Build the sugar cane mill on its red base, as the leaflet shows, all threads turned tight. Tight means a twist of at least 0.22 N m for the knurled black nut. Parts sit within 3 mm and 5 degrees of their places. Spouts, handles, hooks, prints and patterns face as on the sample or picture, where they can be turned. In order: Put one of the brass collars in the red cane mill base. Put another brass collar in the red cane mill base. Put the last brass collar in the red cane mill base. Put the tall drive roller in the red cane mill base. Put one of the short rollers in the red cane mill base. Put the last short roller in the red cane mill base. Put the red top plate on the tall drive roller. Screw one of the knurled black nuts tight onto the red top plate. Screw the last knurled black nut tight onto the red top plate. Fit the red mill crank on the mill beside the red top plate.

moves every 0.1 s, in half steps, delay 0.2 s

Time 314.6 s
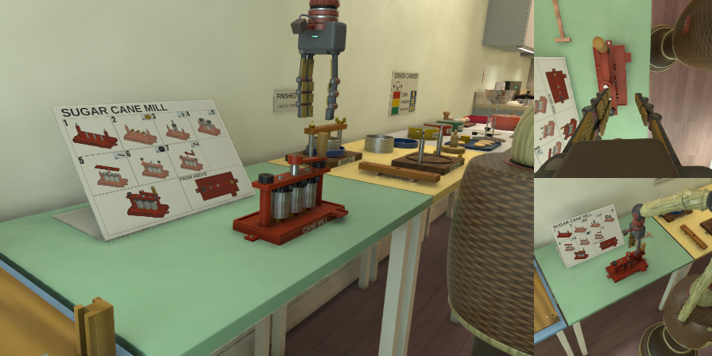C514 R529521486501600500577500436050e613393463

hold
hold
hold
hold
hold
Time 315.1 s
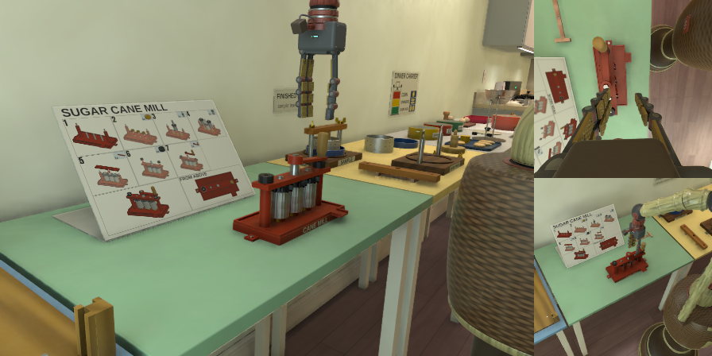C514 R529521486501600500577500436050e613393463

hold
hold
hold
hold
hold
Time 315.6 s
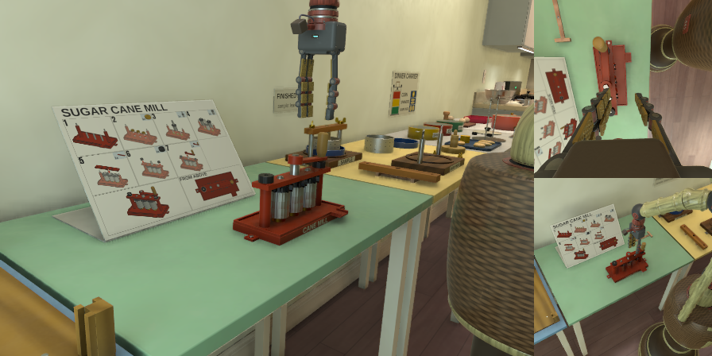C514 R529521486501600500577500436050e613393463

done
